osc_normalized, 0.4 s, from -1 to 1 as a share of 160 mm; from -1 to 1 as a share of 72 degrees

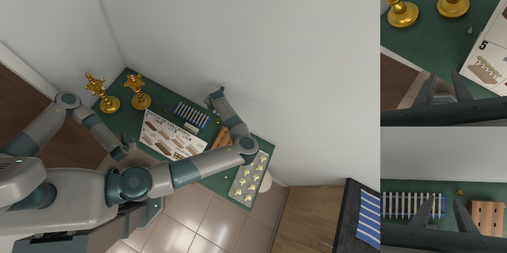R 540 -647 169, 18 -14 -97, -62 -78 0, 50. L 370 -88 86, 50 4 -87, 8 -100 0, 39. Base. Camera 51 -370 1227, 33 -10 -94, -6 -99 9

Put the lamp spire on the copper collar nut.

[-0.082, -0.285, -0.261, -0.008, -0.009, 0.033, 0.22, 0.000, 0.000, 0.000, 0.000, 0.000, 0.000, 0.40, 0.000, 0.000, 0.000]
